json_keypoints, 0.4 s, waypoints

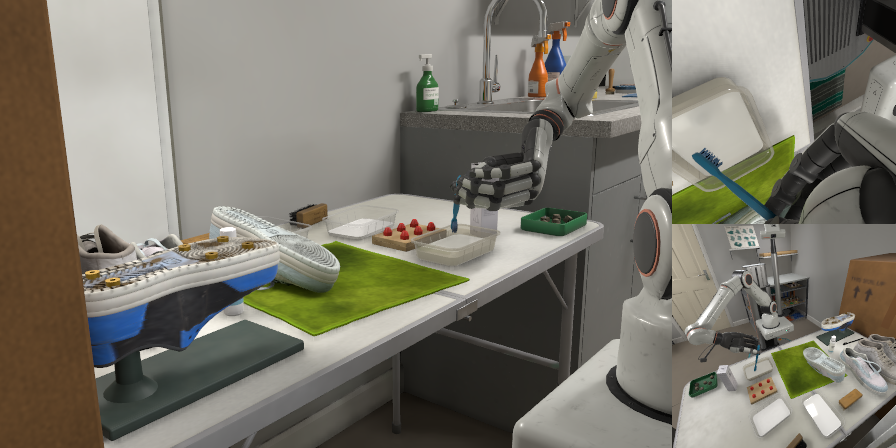R 518 -256 831, 64 74 -19, -63 38 -68, 0, tips 23 56 176, 31 77 178, 5 75 177, -17 72 173, -39 74 155. Base. Camera -112 767 1072, 66 -71 -24, -74 -67 -3
{"arm": {"points": [440.7, -344.6, 853.7, 524.3, -259.4, 838.2, 511.8, -251.8, 824.6], "thumb": [23.2, 56.4, 175.7], "index": [30.7, 76.9, 178.4], "middle": [5.2, 74.5, 177.1], "ring": [-17.3, 71.7, 172.6], "little": [-39.2, 74.2, 155.3]}, "base": [0.0, 0.0, 0.000]}

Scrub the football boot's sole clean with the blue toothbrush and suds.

{"arm": {"points": [440.1, -344.2, 827.7, 523.7, -259.0, 812.2, 511.1, -251.4, 798.6], "thumb": [15.2, 95.8, 155.7], "index": [27.0, 46.4, 163.5], "middle": [6.0, 65.3, 172.9], "ring": [-16.5, 66.4, 170.3], "little": [-39.0, 75.0, 155.3]}, "base": [0.1, -0.2, 0.000]}
